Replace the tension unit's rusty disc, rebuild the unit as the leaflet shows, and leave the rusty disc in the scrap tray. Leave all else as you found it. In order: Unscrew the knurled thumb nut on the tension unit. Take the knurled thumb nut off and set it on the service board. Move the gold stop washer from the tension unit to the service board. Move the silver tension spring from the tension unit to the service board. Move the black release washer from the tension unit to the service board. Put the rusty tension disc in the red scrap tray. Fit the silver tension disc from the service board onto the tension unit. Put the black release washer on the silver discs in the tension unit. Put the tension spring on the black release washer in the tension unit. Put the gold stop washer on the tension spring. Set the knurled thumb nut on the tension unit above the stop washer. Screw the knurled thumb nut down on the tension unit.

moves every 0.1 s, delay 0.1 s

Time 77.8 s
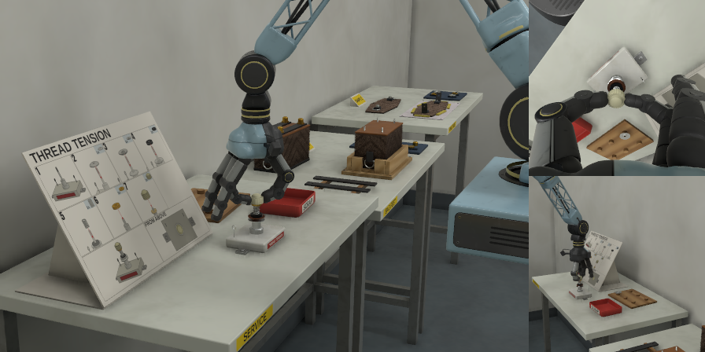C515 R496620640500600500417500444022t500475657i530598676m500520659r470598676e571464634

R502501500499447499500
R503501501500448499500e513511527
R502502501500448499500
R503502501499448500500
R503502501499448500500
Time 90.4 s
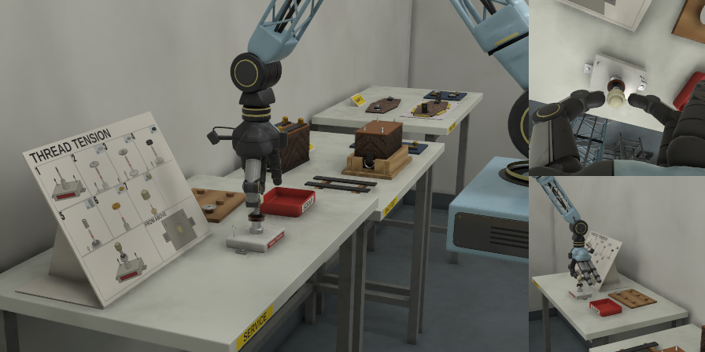C515 R496620641500600500532500595035t500469658i530625657m500528660r470624657e557459605

R501500499501555500500
R500500499500555500500e490502481
R500500500500549500500
R500500500500538500500
R500500499501524500500
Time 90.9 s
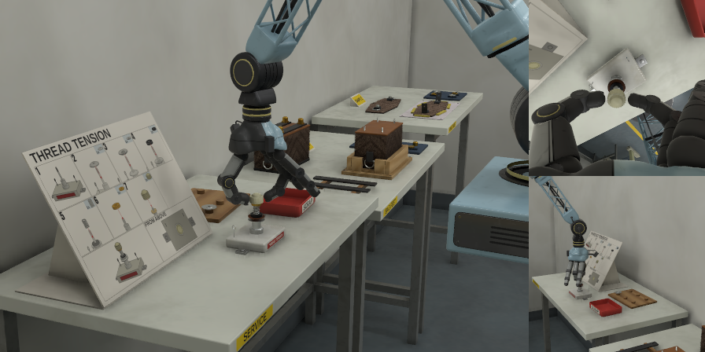C515 R497620641500600500592500540035t500469658i530625657m500528660r470624657e553460597

hold
R501500500500502500500
hold
hold
R500500500t500501500m500499500
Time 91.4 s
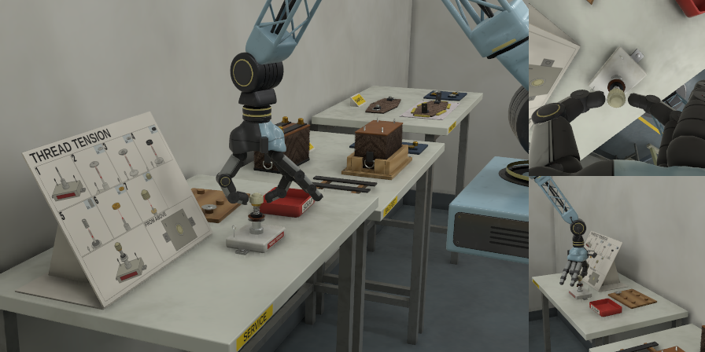C515 R497620641500600500596500526035t500470658i530625657m500528660r470624657e552461594

Rt500505500m500495500
R500500501500499500500
Rm500495500
Rt500503500m500495500
R500500500500498500500t500498500m500499500
R500500500500492500500t500501499i500499501m500496498r500498502
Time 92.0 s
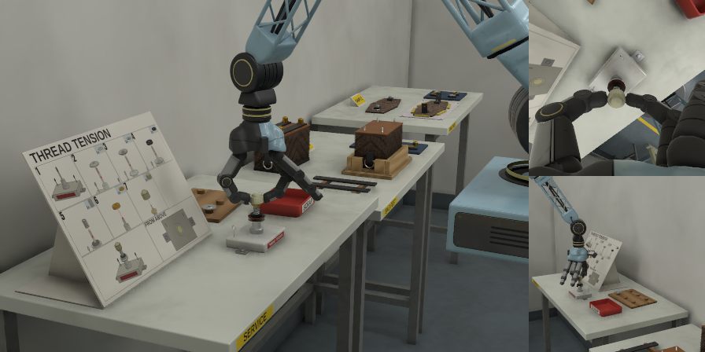C515 R497620641500600500596500528026t500473658i530625657m500523661r470624657e552461594

R500500500500483500500t500504497i500495504m500492495r500493506
R500500501500467500500t500506496i500491508m500489494
R500500501500453500500m500490495r500492506
R499499501500446500500t500506498i500492506m500489496r500492506
R499499501500445500500i500492506r500492506
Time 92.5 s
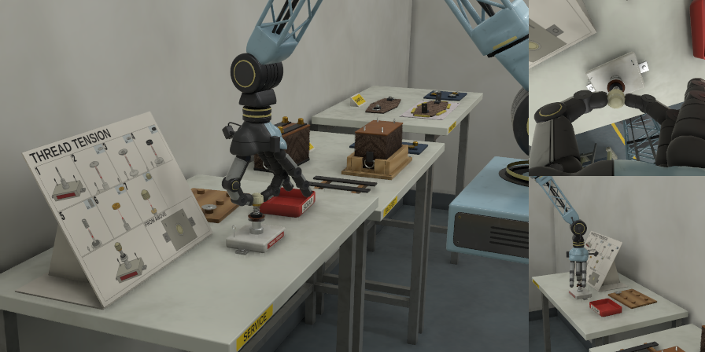C515 R497621641500600500562500579023t500474657i530616665m500521659r470615664e555460601

R499499501500445500500i500492506r500492505
R499499500500445499500t500507498i500492505m500489496r500492505e512499524
R499499500500445499500i500495503r500492505
R499499500499445499500i500498501m500489495r500492505
R499500500499445500500i500497502r500492505
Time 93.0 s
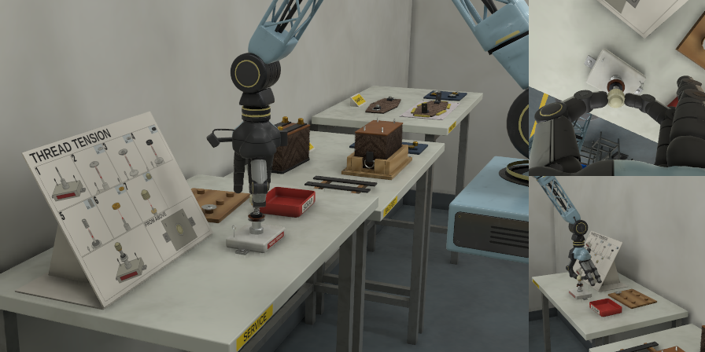C515 R496620641500600501469500595023t500475658i530606671m500521660r470604672e561459612

R499500500499445500500
R499499500499445500500
R499500500500445499500
R500500499500445499500
R500499499500446499500
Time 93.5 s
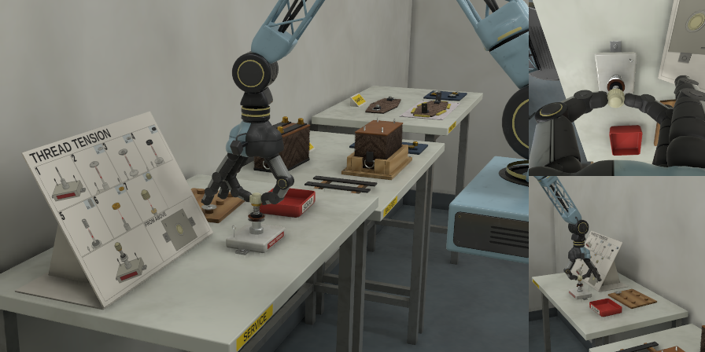C515 R496620641500600501404500527023t500474658i530603673m500520660r470598676e566460622

R500500499499446499500e513506526
R500500499499445500500
R500499500499445500500
R501499499500445499500
R501500499500446499500
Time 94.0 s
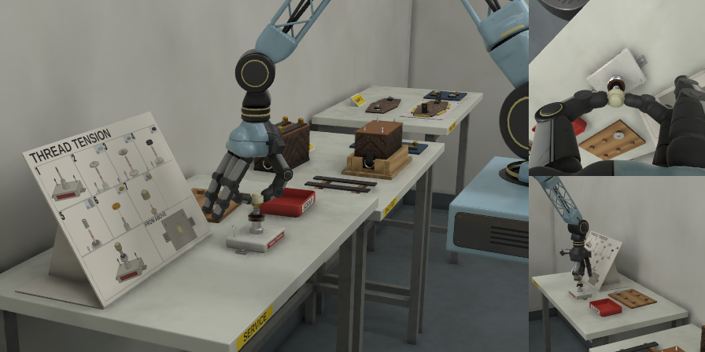C515 R496620640500600500423500436023t500474658i530603673m500520660r470598676e572464635

R501500500499447499500
R501500500499448499500
R501500500500448500500e513512526
R501500500500448500500
R501500500499448500500
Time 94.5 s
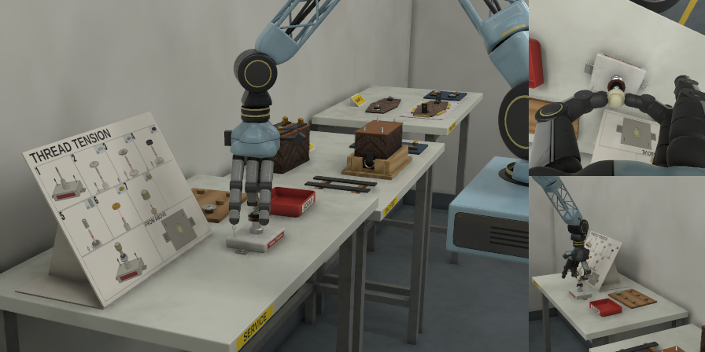C515 R496620640500600500497500400023t500475658i530603673m500521660r470598676e576468644

R501500500499448499500
R501500500500449499500
R501500500500455500500
R501500500499465500500e509513519
R500500501499478500500
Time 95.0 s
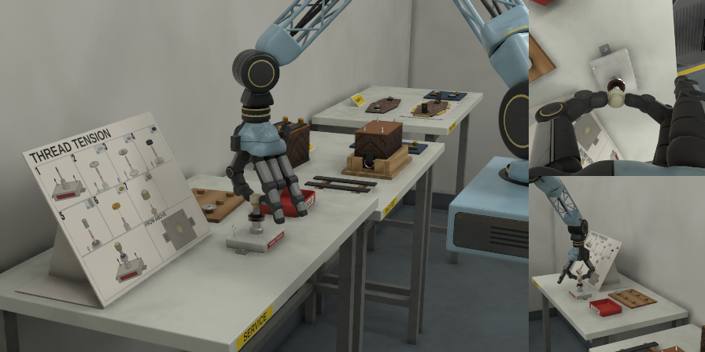C515 R496619640500600500577500436023t500475658i530603673m500521660r470598676e583476658

R500500501500490500500
hold
R500500500
hold
Rt500505498m500491497r500501499
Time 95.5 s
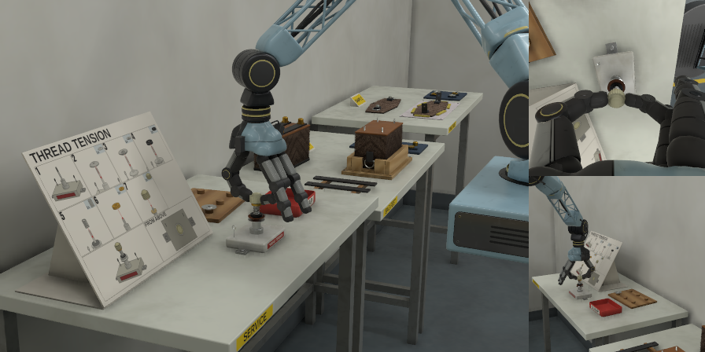C515 R496619640500600500582500443023t500475658i530603673m500521660r470598676e583477660

Rt500502499m500497499r500500499
R501500500500501500500t500499500m500500501r500500501
Rm500501500r500500501
R500500500500502500500t500499500r500499501
R500500500500508500500t500499500m500501500
R500500500500517500500t500497500m500503500r500498500
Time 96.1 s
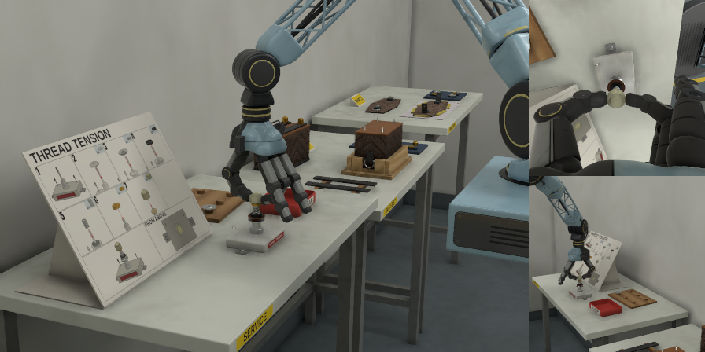C515 R496619640500600500579500439027t500473658i530603673m500523660r470594678e583477659

R500500500500531500500t500494500i500507495m500506499r500511494
R499500499500543501500i500511492r500521487
R500499500501550501500t500498500i500512492m500503500r500529481
R500499499501552500500i500514490r500521485e490486477
R499499500500552500500t500501500i500511491r500513491
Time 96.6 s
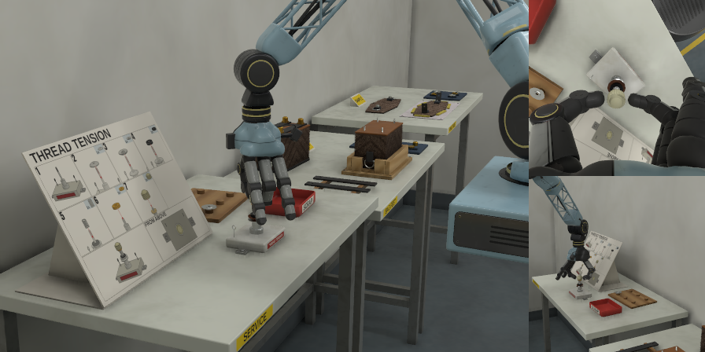C515 R496619640500600500518500402037t500468658i530617664m500528660r470615665e579470649

R499500501500552501500t500501500i500507493r500506495
R499500500500552501500i500505496r500506495
R500499499501552500500i500503497
R500500500500552500500i500503497
R499499501500552500500i500505496
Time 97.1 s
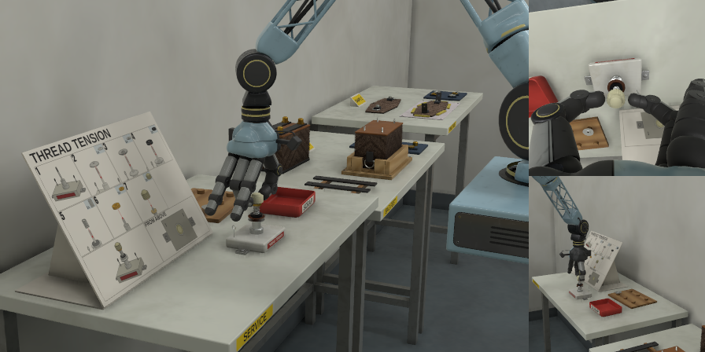C515 R496620640500600500432500426036t500469658i530619662m500528660r470623659e573464637

R500500501500553500500i500503497r500502498
R500500501501554500500
R500500500501555501500i500505496
R500499500501555501500i500505496
R500499501500555500500
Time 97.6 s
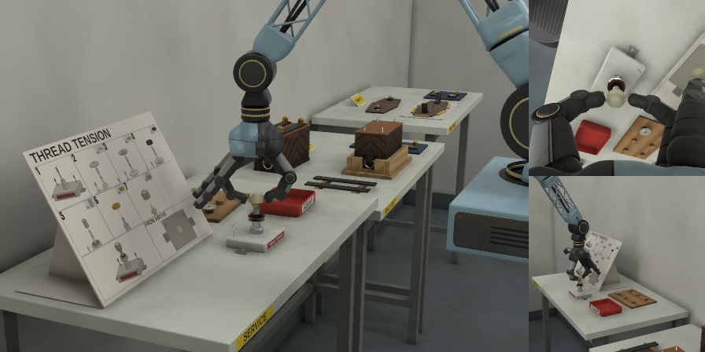C515 R496620641500600500401500514036t500469658i530621660m500528660r470623659e567461624

R500500500500554500500i500504496r500503497
R501501500500554500500i500502498
R501500500501555500500e491497481
R501499500501555500500
R500500500500555501500
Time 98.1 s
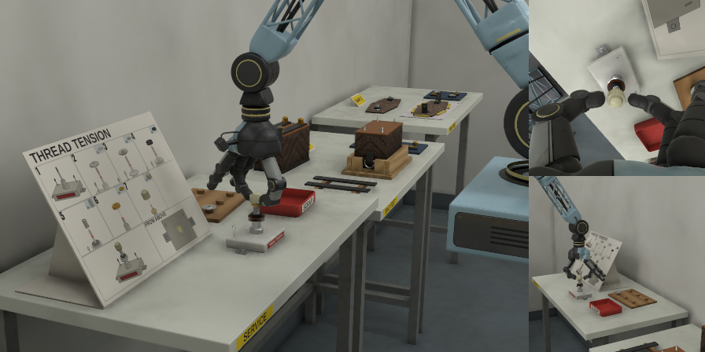C515 R496620641500600500447500585036t500469658i530624657m500528660r470622659e563460616

R500500500500555501500
R501500500500555500500
R501500500501554500500
R500500499501554500500
R500500499500555500500
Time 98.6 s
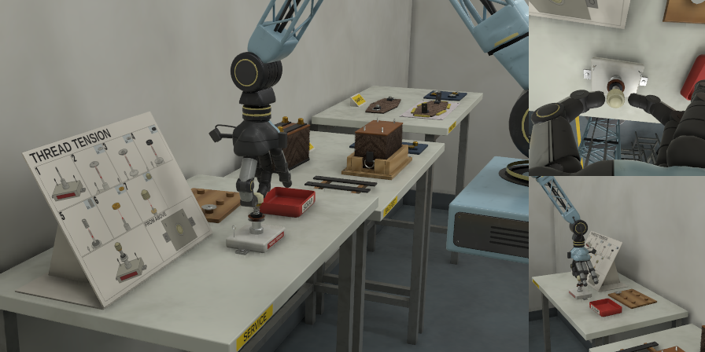C515 R496620641500600500550500587036t500469658i530625657m500528660r470622659e556459603

R500500500500555500500
R500500500500549500500
R500500499501538500500
R501500499501524500500
R501500500500511500500
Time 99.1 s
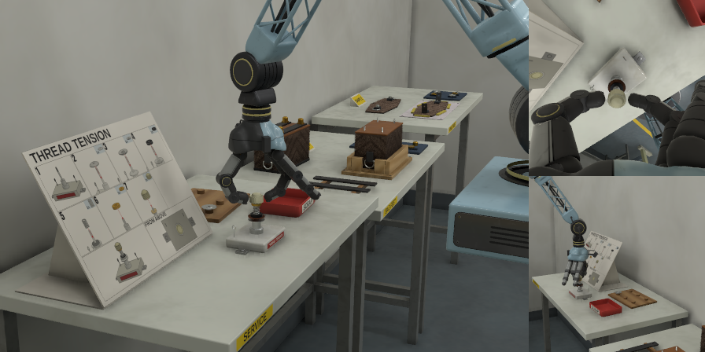C515 R497620641500600500596500529036t500469658i530625657m500528660r470622659e552460594

hold
hold
hold
Rt500501500m500498500r500502498
R500500500500499500500t500505500m500495500
Rm500495500
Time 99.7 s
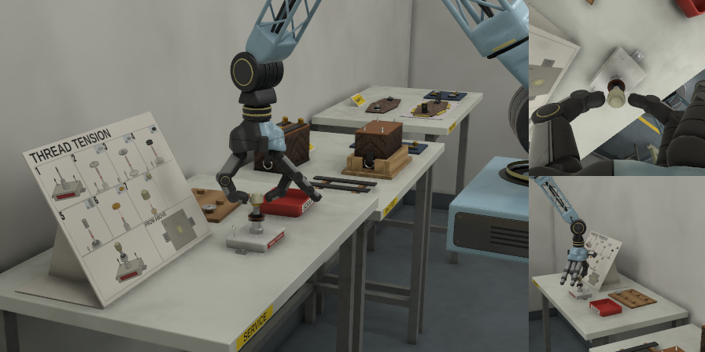C515 R497620641500600500596500527033t500470658i530625657m500526660r470622660e552460594

Rm500495500
R500500500500499500500t500503500m500495500
R500500500500498500500t500498500m500499499
R500500500500492500500t500501499i500497502m500495498r500502498
R500500500500483500500t500504497i500493506m500491495r500498502
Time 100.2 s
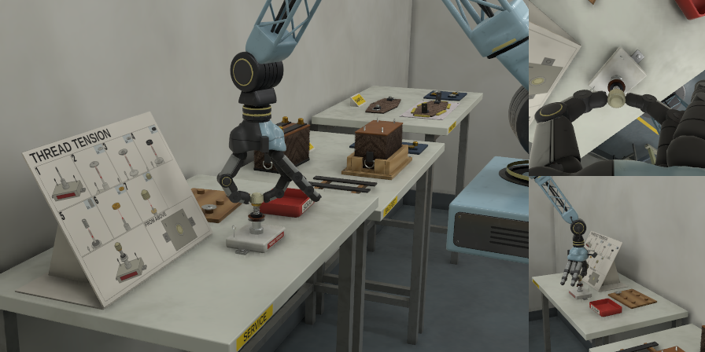C515 R497620641500600500595500531027t500473658i530624658m500523660r470621660e552460594

R500500500500467500500t500506497i500493506m500489495r500494505
R500500501500453500500i500492506r500492506
R499499501500446499500t500507498i500492506m500489495r500491506e512497523
R499499501500445500500i500492506r500493505
R499499501500445500500i500492505r500492505
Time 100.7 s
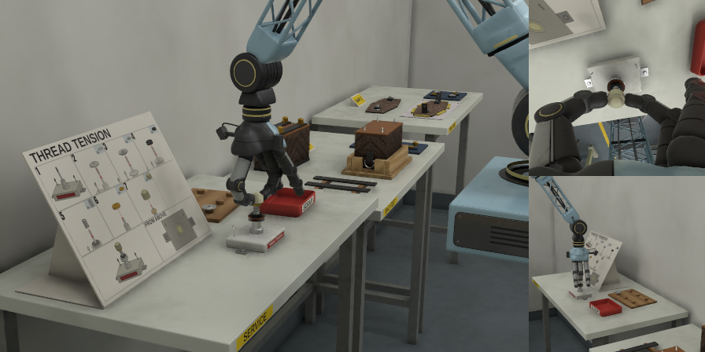C515 R496620641501600500554500584023t500475657i530614666m500521659r470611668e555460601

R499499501500445500500i500492505r500492505
R499499500500445500500i500492505m500489495
R499499500499445500500i500492505r500495503
R499499500499445499500i500492504r500496502
R499500500500445499500
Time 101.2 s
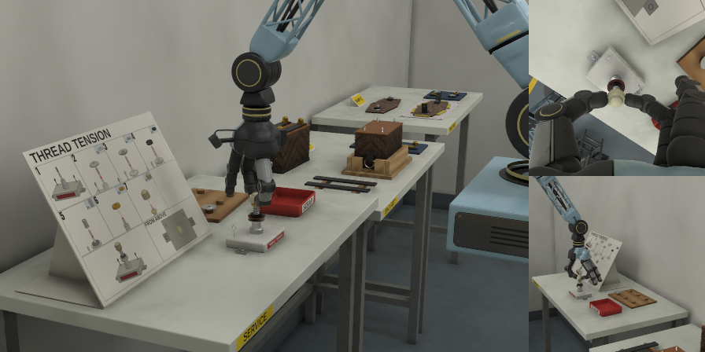C515 R496620641500600500460500592023t500475657i530602673m500521660r470602673e561459612

R499499500500445500500
R500499500500445500500i500496501r500497501e513503525
R500499500499445499500
R500499499499445499500
R500500499499446499500m500489495r500497501
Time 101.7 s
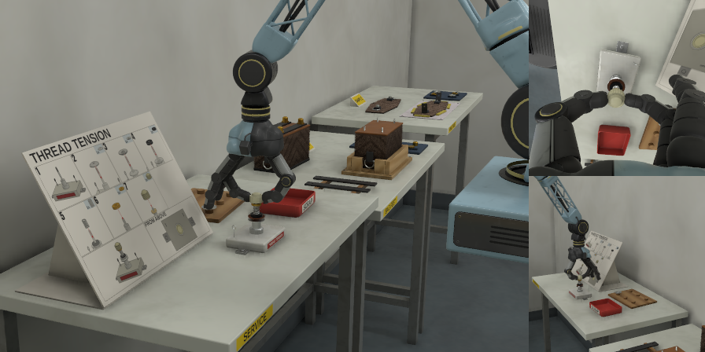C515 R496620641500600500400500508023t500475658i530594676m500521660r470597675e568461626

R500499499500445500500
R500499499500445500500
R500499499500445500500
R501500500499446499500e513510526
R501500500499447499500
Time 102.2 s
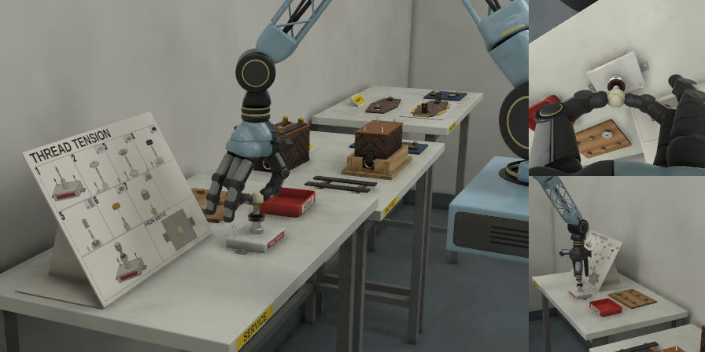C515 R496619640500600500437500422023t500474658i530594676m500521660r470595676e573464637

R501500500500448499500
R501499500500448500500e512511525
R501500500499448500500
R501500500499448499500
R501500500500448499500
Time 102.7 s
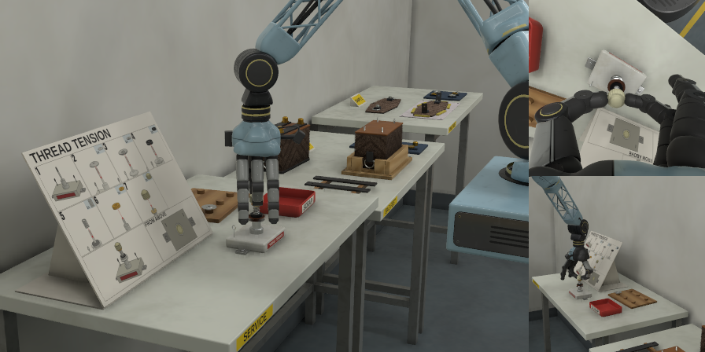C515 R496619640500600500524500403023t500475658i530594676m500521660r470595676e579471650

R501500500500449500500
R501500500499455500500e512516523
R501500500499465500500
R500500501500478500500
hold
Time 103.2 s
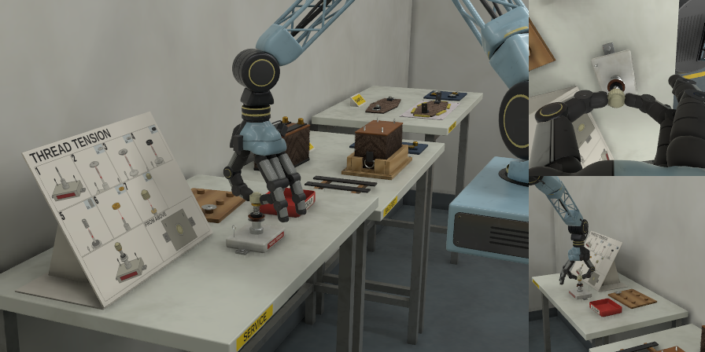C515 R496619640500600500580500440023t500475658i530594676m500521660r470595676e583477659

R500500500500498500500
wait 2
Rt500505498m500492497
R500500500500501500500t500502499m500497499
Rt500499500m500500501
R501500500500502500500m500501500
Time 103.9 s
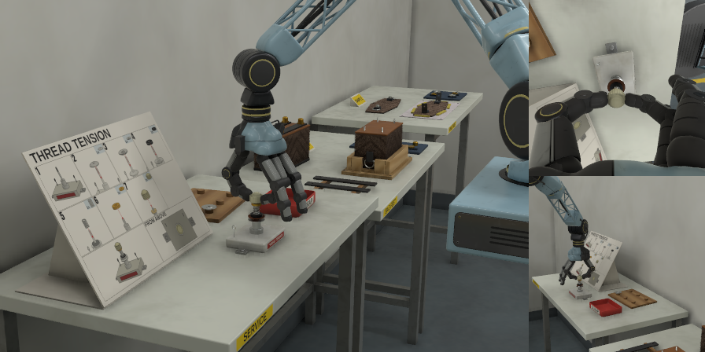C515 R496619640500600500582500443024t500474658i530594676m500522660r470595676e584477660

R501500500500508500500t500499500
R500500500500517500500t500499500m500501499
R500500500500531500500t500497500i500504498m500503499r500504498
R499500500500543500500t500494500i500512494m500506499r500512494
R500499500501550500500i500516491m500506500r500520489e490485478
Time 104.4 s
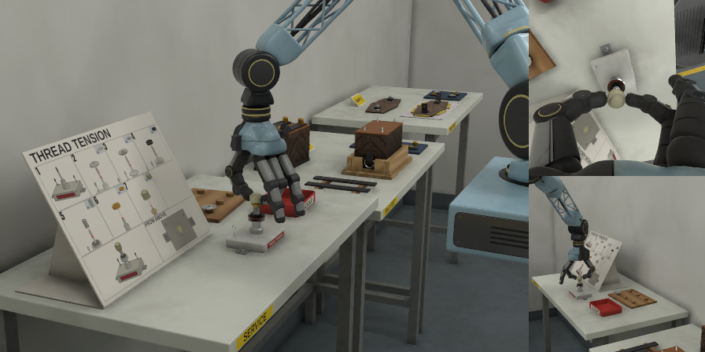C515 R496619640500600500566500425028t500472658i530594676m500524660r470595676e582475656

R499499499501552501500t500498500i500521488m500503500r500520488
R500499500501552501500t500501500i500515491r500516489
R499500500500552501500i500511492r500510492
R499500500500552500500i500507494r500506494
R500500501500553500500i500506495
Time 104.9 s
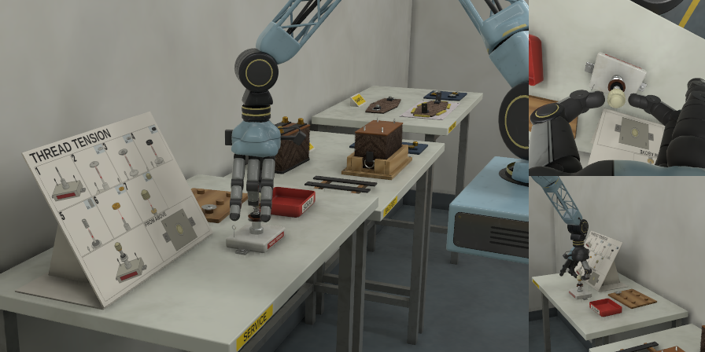C515 R496619640500600500472500404036t500469657i530619662m500528660r470621660e575466642

R500499500500553500500r500504497
R500499500501552501500i500502498r500503497
R500500500501552500500r500505496
R500500500500553500500
R500500501500554500500
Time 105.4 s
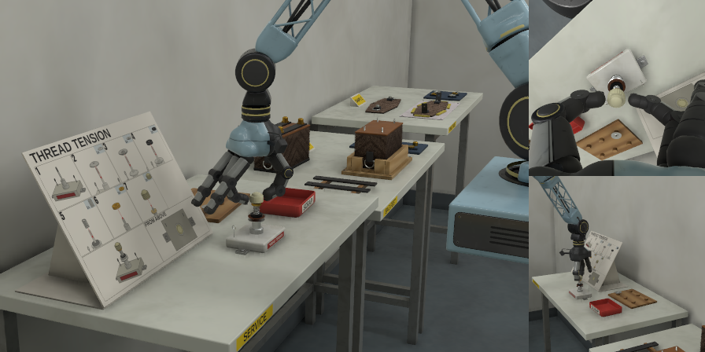C515 R496619640500600500406500465035t500470658i530624657m500528660r470624658e569462629

R500499501500555501500
R500499500501555501500e491495480
R500500500501555500500
R501501501500555500500
R500500500500555500500
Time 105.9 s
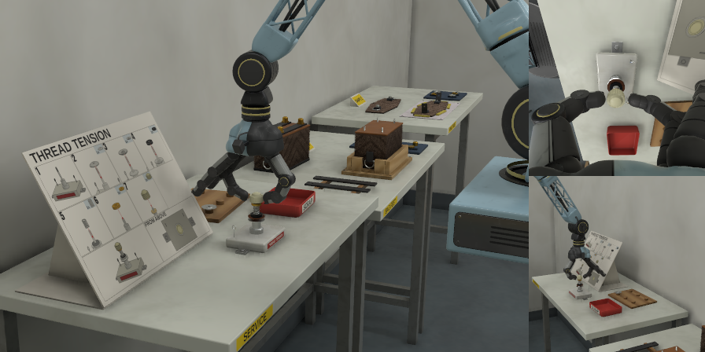C515 R496620641500600500419500558035t500470658i530625657m500528660r470625657e564460619

R501499500500555500500
R500499500501554500500
R500500500501554500500
R501500500501555501500
R501500500500555501500
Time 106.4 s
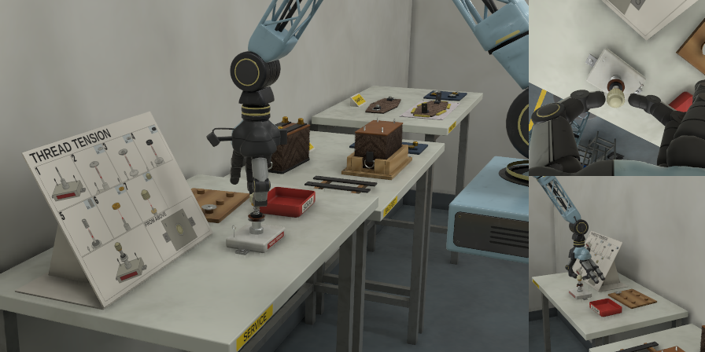C515 R496620641500600500503500600035t500470658i530625657m500528660r470625657e559459607

R501500500500555500500
R500501499500554500500
R500501499501554500500
R500500499501549500500
R500499500500538500500
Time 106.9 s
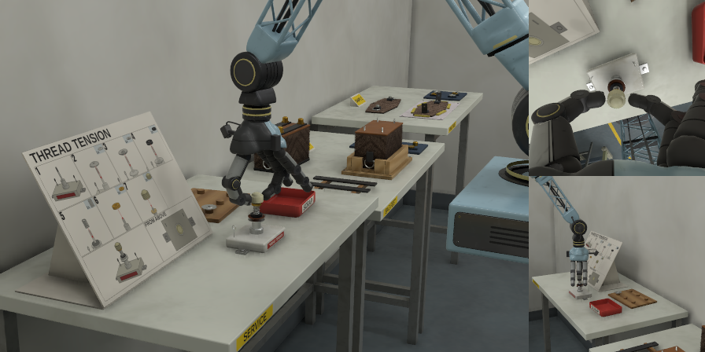C515 R497620641500600500584500554035t500470658i530625657m500528660r470625657e553460596

R500500500500524500500
R501500500500511500500
hold
hold
hold
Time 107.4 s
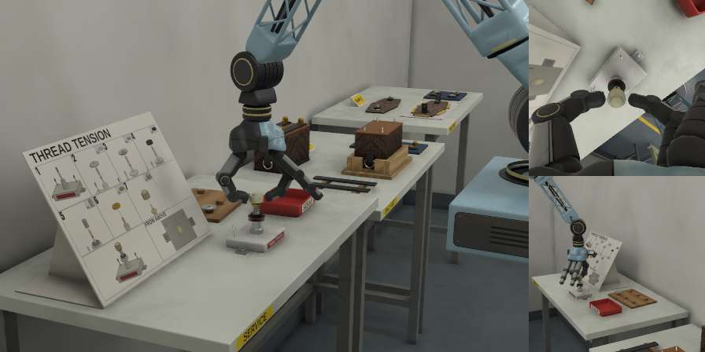C515 R497620641500600500596500526035t500470658i530625657m500528660r470625657e552460594

Rt500503500m500497500
Rt500505500m500495500
hold
R500500501500499500500m500495500
Rt500498500m500495500
R501500501500498500500t500498500m500499500e502500504
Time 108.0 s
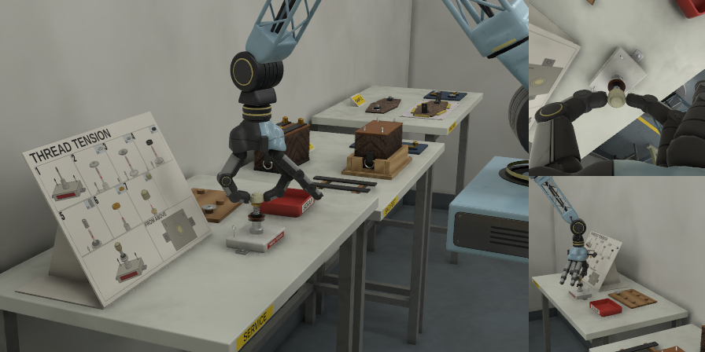C515 R497620641500600500596500527027t500473658i530625657m500523660r470625657e552460594

R501500500500492500500t500501499i500497503m500496498r500497503e503499506
R500500500500483500500t500505497i500494505m500493496r500493506
R500500500500467499500t500507497i500493506m500491495r500493506
R500500501500453499500i500492506r500492506
R500499501500446500500t500507498i500492506m500490497r500492506
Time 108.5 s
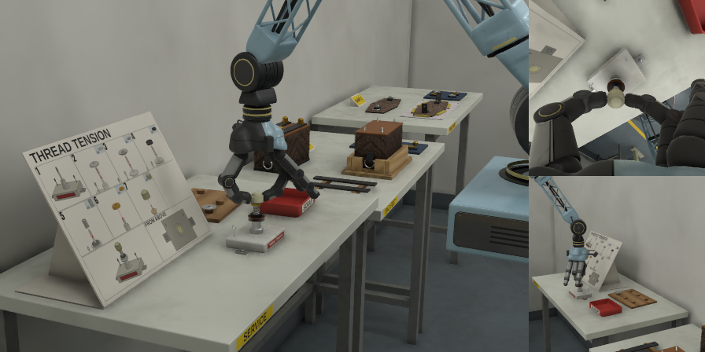C515 R497620641501600500582499558024t500474657i530619662m500521659r470619662e554460599

R500499501500445500500i500492506r500492506
R500499501500445500500t500507498i500492505r500492505
R499500500499445500500i500492505m500490496r500492505e513500525
R500500500499445500500i500492505r500492505
R500500501499445500500i500492505r500492505
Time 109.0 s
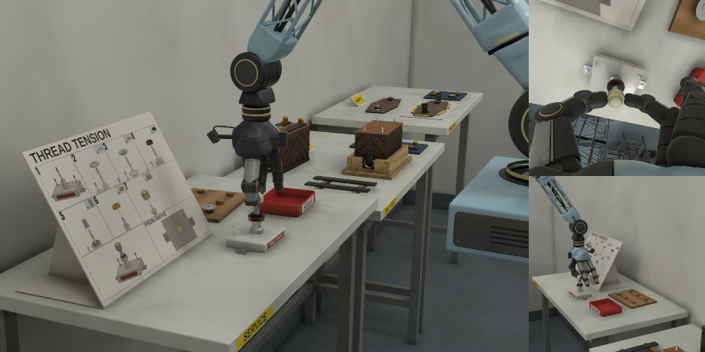C515 R496620641500600500498500600023t500474657i530607670m500520660r470607670e560459610

R500500500500445500500i500492505r500492504
R500500500500445499500t500507497i500493504r500495502
R500500500500445499500e512503524
R500500500499445499500i500498501m500490495r500496502
R500499500499446500500
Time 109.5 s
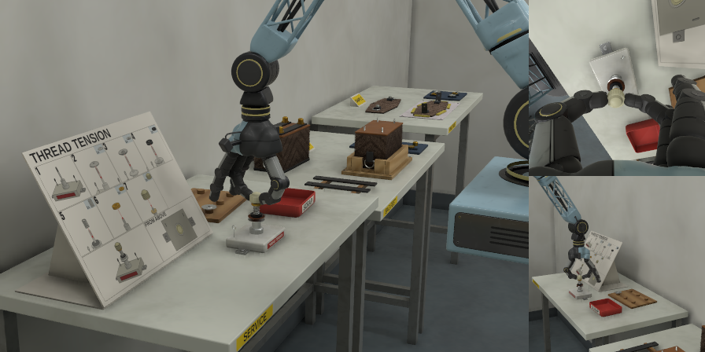C515 R496620641500600501422500562023t500474657i530598675m500520660r470598675e564460618

R500500500499446500500
R500500500499445499500
R500500500499445499500
R501500500500446499500
R501499500500447500500
